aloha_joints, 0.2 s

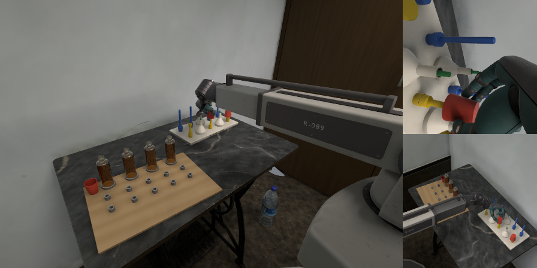R joints -10 85 167 -43 -49 -1, 816 20 109, 14 -67 -73, 97 24 -4, 29, tips 15 24 122, 23 69 123, 6 66 123, -8 30 71, -17 31 64. Torso joints 561. Base. Camera -5 488 499, 78 -40 -48, -45 -89 1
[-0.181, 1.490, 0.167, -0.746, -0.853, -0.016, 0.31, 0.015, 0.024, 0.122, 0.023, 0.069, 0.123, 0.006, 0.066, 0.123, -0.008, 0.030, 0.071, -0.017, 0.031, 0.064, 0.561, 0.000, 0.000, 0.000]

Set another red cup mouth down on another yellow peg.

[-0.181, 1.466, 0.169, -0.760, -0.835, 0.006, 0.15, 0.015, 0.029, 0.121, 0.024, 0.066, 0.122, 0.006, 0.063, 0.122, -0.008, 0.029, 0.070, -0.016, 0.031, 0.064, 0.561, 0.000, 0.000, 0.000]
